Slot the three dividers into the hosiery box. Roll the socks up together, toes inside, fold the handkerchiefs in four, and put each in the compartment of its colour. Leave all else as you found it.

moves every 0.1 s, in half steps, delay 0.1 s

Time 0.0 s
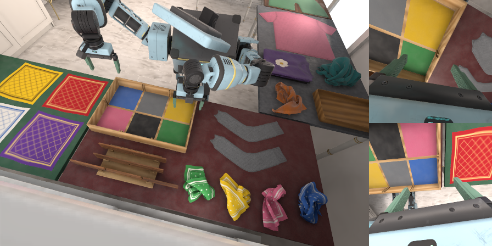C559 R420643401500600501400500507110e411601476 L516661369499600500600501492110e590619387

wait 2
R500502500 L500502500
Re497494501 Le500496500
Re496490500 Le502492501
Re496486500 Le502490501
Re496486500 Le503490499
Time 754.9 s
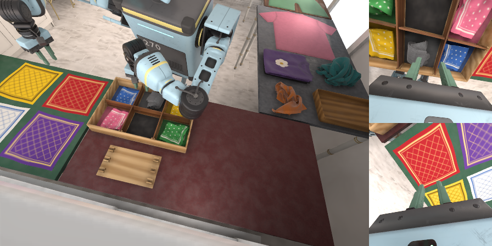C559 R355646413500600500458500409031e351594490 L462660391500600500403500523045e517618341

L555498452
L555498451
L557498451
L557498453501500498504
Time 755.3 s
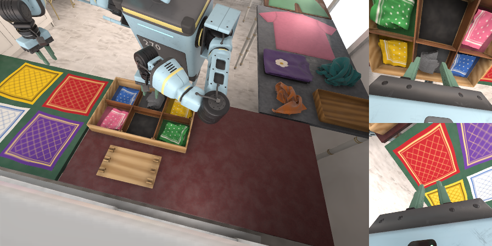C559 R355646413500600500458500409031e351594490 L475660380499600500403499523050e535617336

L555498451
L555498451
L555498451
L555498451498500499505
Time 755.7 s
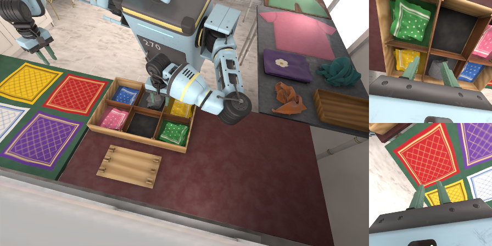C559 R355646413500600500458500409031e351594490 L487659370500600501403499523054e553616336

L555498451
L555496452
L545498461
L530500473
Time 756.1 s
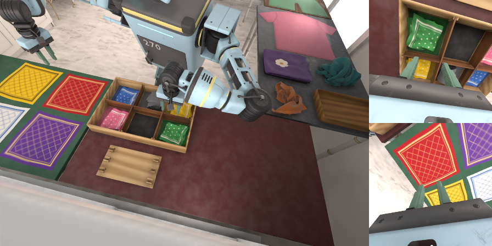C559 R355646413500600500458500409031e351594490 L499658360500600500403500523059e571615339

L514500486
hold
L500500500
hold
L500500500500500500497
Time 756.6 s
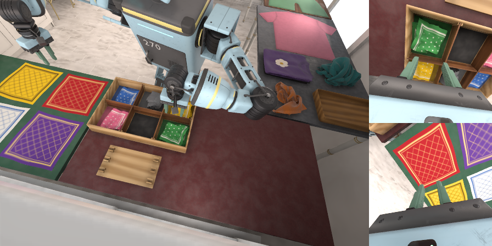C559 R355646413500600500457500409031e351594490 L502658357500600500403500523059e576614341

L499506502
L499512504500500500494
L497520507
L495526507500500500493
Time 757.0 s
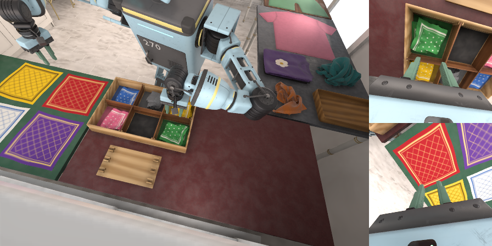C559 R355646413500600500458500409031e351594490 L501660358500600500403500523050e576615341

L495528507
L497528507500500500494
L496528509e496508500
L496528509500500500493
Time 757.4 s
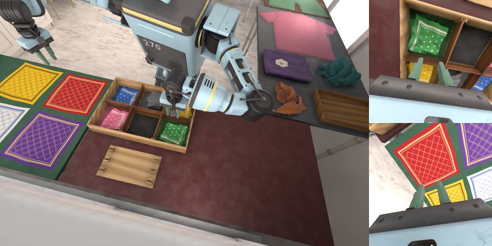C559 R355646413500600500458500409031e351594490 L501666359500600500403500523037e575618341

L497528507
L497530507500500500493
L497528507
L496528509500500500497
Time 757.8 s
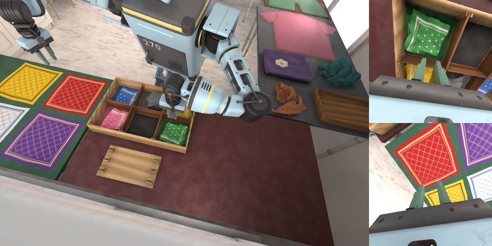C559 R355646413500600500458500409031e351594490 L500673361500600500403500523023e574621342

L497528507
L498528506
L499528504
L499530502
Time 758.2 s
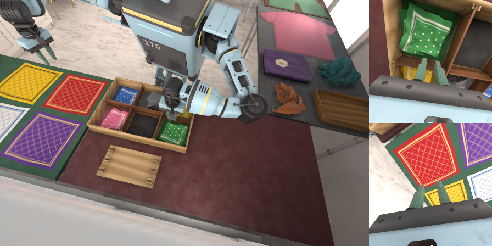C559 R355646413500600500458500409031e351594490 L499679363500600501403500523020e574624342

L499530502
L499530502
L498528499
L500528496
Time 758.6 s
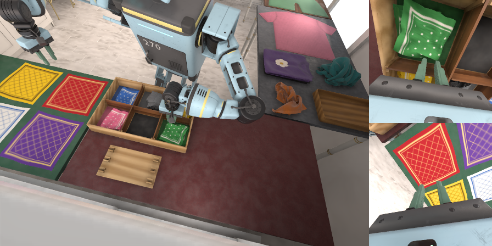C559 R355646413500600500458500409031e351594490 L499685363500600501403500523020e573627343

L498526489498500499500
L498524484
L498522482
L501520481
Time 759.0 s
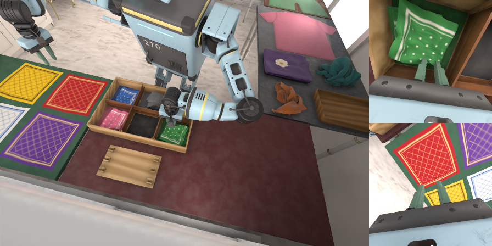C559 R355646413500600500458500409031e351594490 L498691360500600500403500523020e573630344

L503516482
L501512487
L500506494
hold
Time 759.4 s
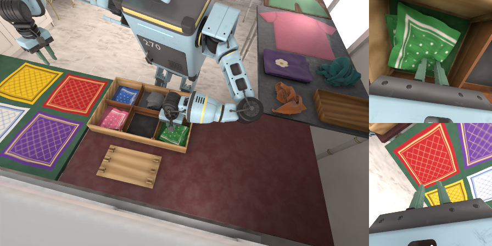C559 R355645413500600500458500409031e351594490 L499694357500600500403500523020e574631344

hold
hold
hold
L500502500
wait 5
L501490498
L501478498
L501462498
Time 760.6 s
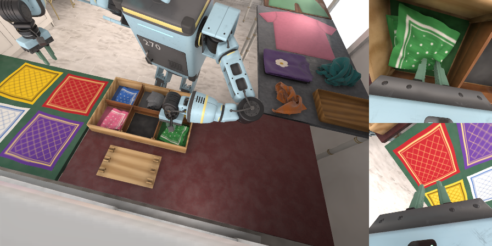C559 R355646413500600500458500409031e351594490 L499693357500600500403500523020e574630344

L501452498
L499446497
L501448496500502500506
L505450491
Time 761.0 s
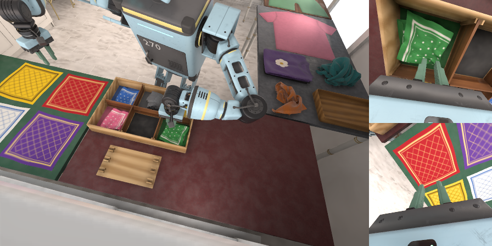C559 R355646413500600500458500409031e351594490 L499682356500600500403500523020e574626343

L507450488502500501511
L508450484
L510450485500500500506
L511450483
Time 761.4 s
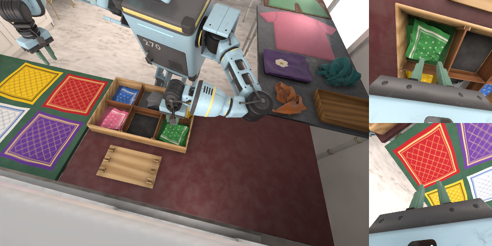C559 R355646413500600500458500409031e351594490 L501671354500600500403500524037e577621342

L510452485500500500503
L509464488
L506474490
L502486494
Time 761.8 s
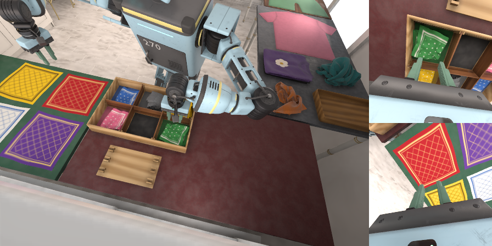C559 R355646413500600500458500409031e351594490 L503662351500600500403500524040e579616342

hold
hold
hold
L502510494500500500496
L504524489500502500489
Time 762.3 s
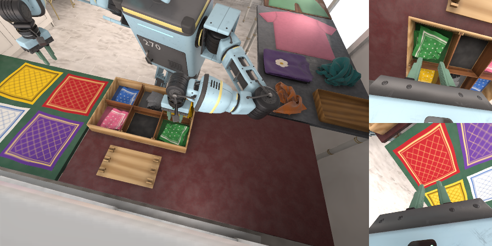C559 R355646413500600500458500409031e351594490 L503661350500600500403500524040e579615342

L505536482
L506544479500502500493e509510505
L507548477498504499500e509510505
L507548475498504499493
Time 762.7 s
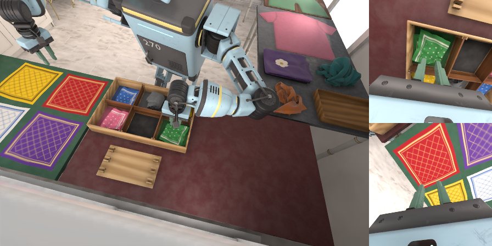C559 R355646413500600500458500409031e351594490 L504668347500600500403500525022e581617343

L507548475500504500500
L507550477500504500494
L507550477500504500500
L504548478
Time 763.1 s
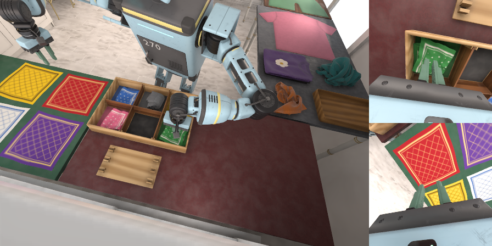C559 R355645413500600500458500409031e351594490 L505679342500600500404500528008e582621345

L504550484498502499500
L503552493
L501542496
L501530498500500500503
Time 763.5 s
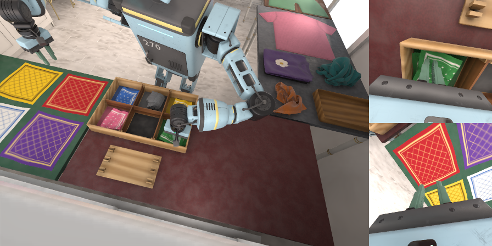C559 R355646413500600500458500409031e351594490 L506690338501600500405501530008e582625346

L500516500500500500503
L500504500500500500497
hold
hold
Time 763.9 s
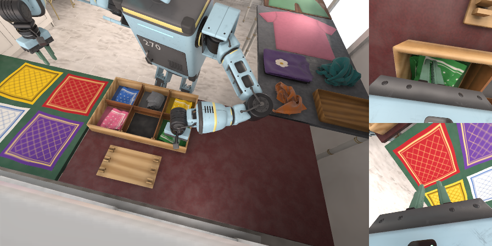C559 R355646413500600500458500409031e351594490 L506694338501600500405501530006e581627346

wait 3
L500502500
hold
hold
L502502501
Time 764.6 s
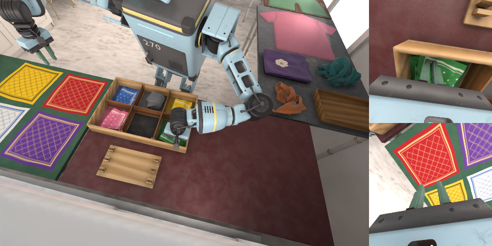C559 R355646413500600500458500409031e351594490 L506694338501600500405501530006e581627346

L504502500500496500500
L509500499500494500500
L509500499500494500500
L508502501500494500500
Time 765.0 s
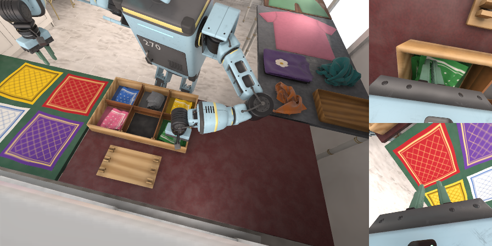C559 R355646413500600500458500409031e351594490 L507694338501600500404501527006e582627347

L506502500500494500500
L507500498500494500500
L507502498500494500500
L508502501500494500500
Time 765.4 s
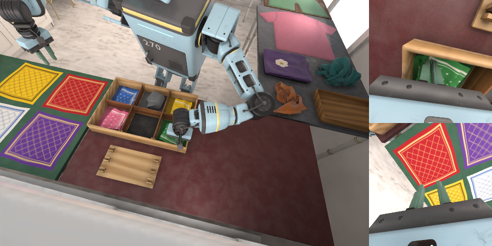C559 R355646413500600500458500409031e351594490 L509694338500600500403500522006e584626347

L508502501500494500500
L509502499500494500500
L507502498500494500500
L504500500
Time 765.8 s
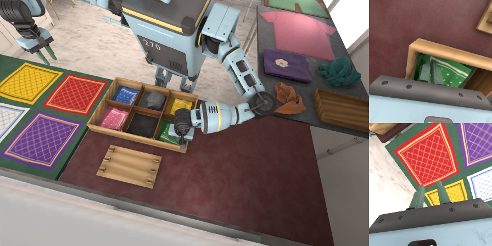C559 R355646413500600500458500409031e351594490 L510695337500600500402500518006e585626348

L502500501500498500500
hold
hold
L500494500
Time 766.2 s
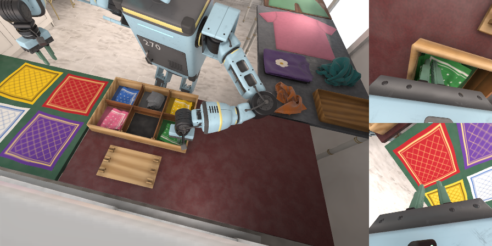C559 R355646413500600500458500409031e351594490 L511695338500600500401500516006e586626348

L500486500
L496476499
L492474499500504500500
L479484498500514500500
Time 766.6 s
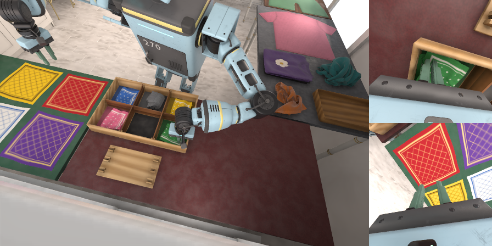C559 R355645413500600500458500409031e351594490 L510691337500600500401500517006e586625348

L472498500500520500500
L478514500502516501500
L490524498500508500500
L497526501
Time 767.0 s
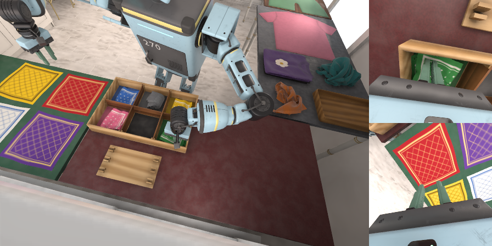C559 R355646413500600500458500409031e351594490 L506692337500600500404500528006e582626346

L500518500
L500510500
hold
hold
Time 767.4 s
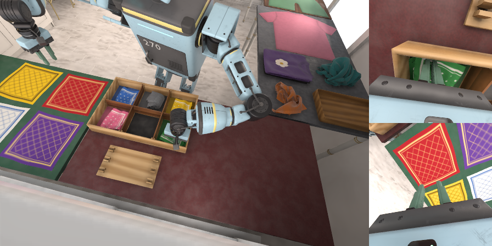C559 R355645413500600500458500409031e351594490 L506695337500600500404500529006e581628346

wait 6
L504502500502496501500
L506502500
L508502501500496500500
L508502501500494500500
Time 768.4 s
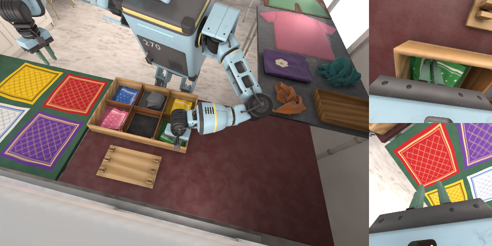C559 R355646413500600500458500409031e351594490 L506695337500600500404500527006e582628347

L508502501500494500500
L508502501500496500500
L508502501500496500500
L508502501500496500500
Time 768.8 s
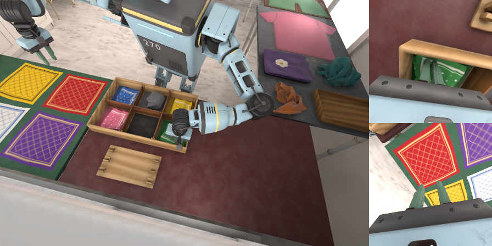C559 R355646413500600500458500409031e351594490 L508695338499600500403499523006e583627347

L506502500500496500500
L506502500501494498500
L508502501501494498500
L506502500500496500500
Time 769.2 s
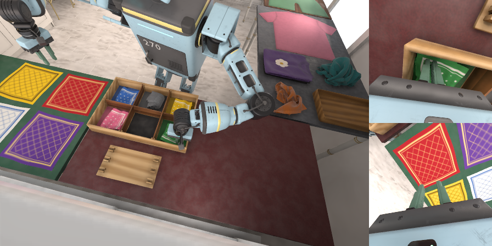C559 R355646413500600500458500409031e351594490 L509695338500600500402500519006e584627348

L504502500
hold
hold
hold
L500490500
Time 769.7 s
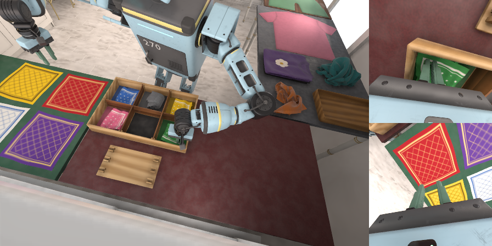C559 R355646413500600500458500409031e351594490 L510695338499600500402499518006e585627348

L500478500500502500500
L501466498
L500456500501504498500
L497450501
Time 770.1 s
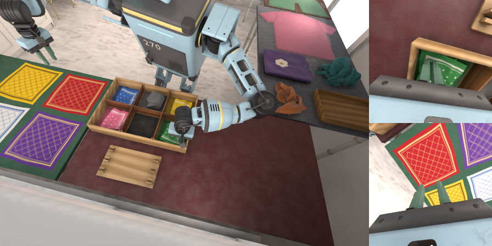C559 R355646413500600500458500409031e351594490 L510689338500600500402500519006e586625348

L497450503498504499509
L496454509
L492456514500502500515
L488456519502500501500
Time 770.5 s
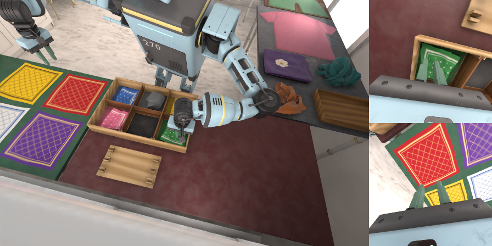C559 R355645413500600500458500409031e351594490 L509679339500600499402500522022e586622347

L487458523502500501510
L487460523500500500500
L487458523500500500510
L486460525
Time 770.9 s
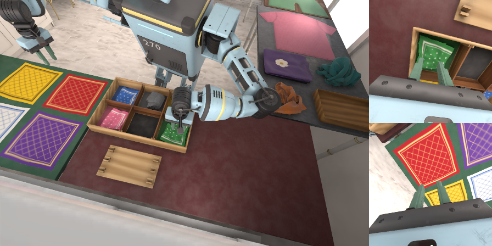C559 R355646413500600500458500409031e351594490 L507670344500600500402500522042e584619346

L487460523500500500505
L489468517
L491476512e490486492
L497488507
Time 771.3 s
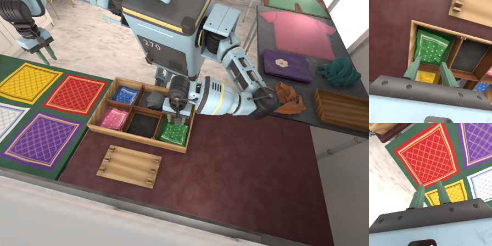C559 R355646413500600500458500409031e351594490 L504662348500600499403500522050e581617343

hold
hold
L500502500
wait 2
R500500500500500500508 L516494498500500500506
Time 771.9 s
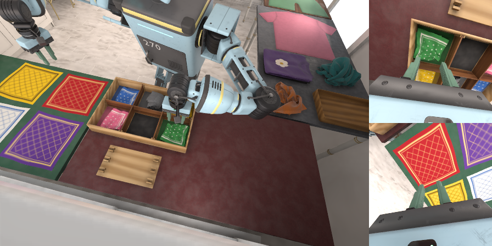C559 R355646413500600500458500409031e351594490 L504661349500600499403500522050e580616343

R500500500500500500524 L538486495500500500518
L560478493
R502498501500500500524 L576474491500498500512
L585474492
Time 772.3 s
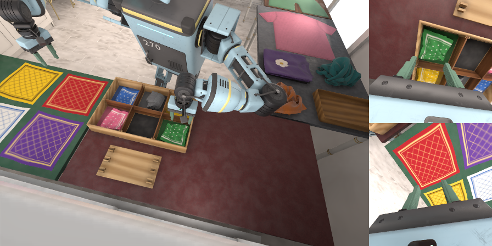C559 R355646413500600500458500409055e351594490 L511658348500600499403500522068e588613347

R500498500500500500518 L585472492502500501512
L583472489
R498500499500500500518 L585472490501500498512
R500500500 L585472490
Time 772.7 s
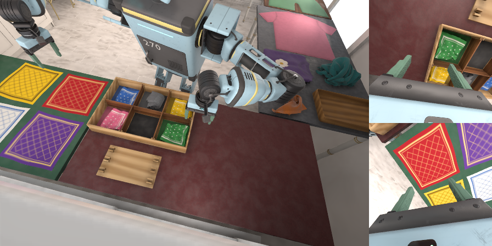C559 R355645413500600500458500409087e351594490 L530652346499600500402499522092e605608360

R500500500500500500510 L583472491501500498506
L567478492
L547486495
L523492496
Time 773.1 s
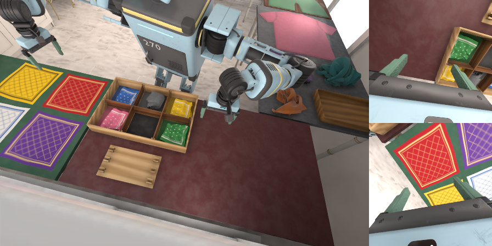C559 R355645413500600500458500409110e351594490 L547647344500600501402500522110e617602374

hold
hold
R500498500
hold
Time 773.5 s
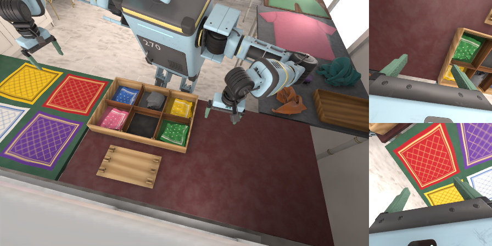C559 R355645413500600500458500409110e351594490 L550646344500600501402500522110e618602377

hold
hold
hold
hold
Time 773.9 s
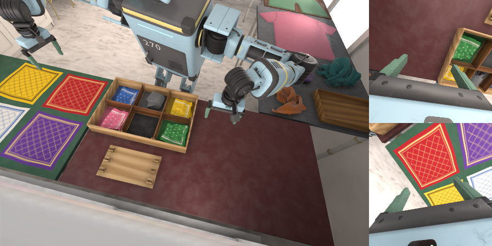C559 R355645413500600500458500409110e351594490 L550646344500600501402500522110e618602377

hold
hold
hold
hold
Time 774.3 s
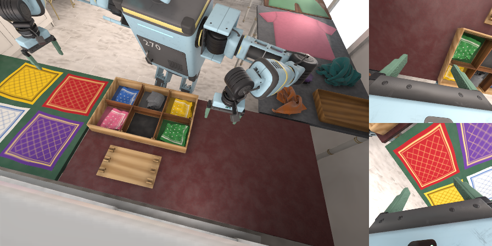C559 R355645413500600500458500409110e351594490 L550646344500600501402500522110e618602377

done
